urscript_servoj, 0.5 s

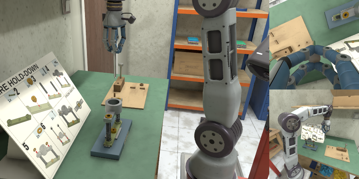R joints 27 6 85 0 89 -98, 730 -207 284, 0 -1 -100, 32 95 -1, 0, tips 19 -3 145, 18 6 146, -18 5 145, -18 -4 145. Torso joints 245. Base. Camera 491 690 533, 15 -90 -42, -98 -18 3
servoj([0.4638, 0.1030, 1.4904, -0.0062, 1.5496, -1.7105])
rq_move(255)
set_thumb([0.019, -0.003, 0.145])
set_index([0.018, 0.006, 0.146])
set_middle([-0.018, 0.005, 0.145])
set_ring([-0.018, -0.004, 0.145])
set_torso([0.245])
set_base([0.000, 0.000, 0.0000])

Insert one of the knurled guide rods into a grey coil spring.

servoj([0.1987, -0.0421, 1.5780, 0.0078, 1.6131, -1.7353])
rq_move(254)
set_thumb([0.018, 0.028, 0.122])
set_index([0.018, -0.038, 0.108])
set_middle([-0.018, -0.038, 0.109])
set_ring([-0.018, 0.038, 0.109])
set_base([0.000, 0.000, -0.0003])
